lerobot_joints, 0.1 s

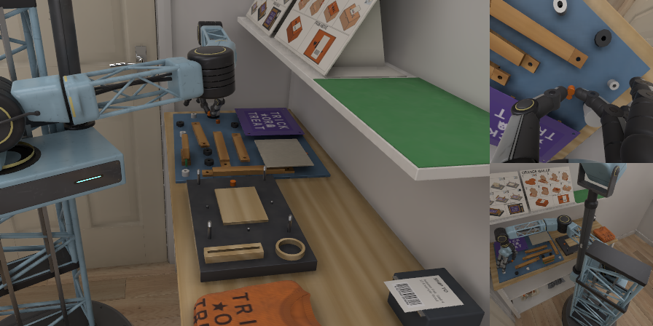R joints -76 85 90 77 -85 91 -33, -253 742 73, 0 0 -100, -100 -10 0, 12, tips 0 -19 176, 30 109 169, 0 16 178, -30 109 169. Torso joints 473. Base. Camera 1039 -95 621, -70 55 -45, 60 80 4
{"j1.pos": -76.0, "j2.pos": 85.0, "j3.pos": 90.1, "j4.pos": 77.1, "j5.pos": -85.4, "j6.pos": 91.1, "j7.pos": -32.7, "grip.pos": 8, "thumb_x.pos": 0.0, "thumb_y.pos": -19.2, "thumb_z.pos": 175.6, "index_x.pos": 30.3, "index_y.pos": 108.8, "index_z.pos": 169.0, "middle_x.pos": 0.0, "middle_y.pos": 15.7, "middle_z.pos": 177.7, "ring_x.pos": -30.3, "ring_y.pos": 108.8, "ring_z.pos": 169.0, "t1.pos": 472.9, "forward.pos": 0.0, "left.pos": 0.0, "turn_left.pos": 0.0}

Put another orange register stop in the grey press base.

{"j1.pos": -68.8, "j2.pos": 84.2, "j3.pos": 91.3, "j4.pos": 85.7, "j5.pos": -84.4, "j6.pos": 92.0, "j7.pos": -33.4, "grip.pos": 0, "thumb_x.pos": 0.0, "thumb_y.pos": -15.6, "thumb_z.pos": 174.4, "index_x.pos": 30.3, "index_y.pos": 109.6, "index_z.pos": 168.4, "middle_x.pos": 0.0, "middle_y.pos": 11.4, "middle_z.pos": 176.0, "ring_x.pos": -30.3, "ring_y.pos": 109.6, "ring_z.pos": 168.4, "t1.pos": 469.6, "forward.pos": -0.1, "left.pos": 0.0, "turn_left.pos": 0.0}
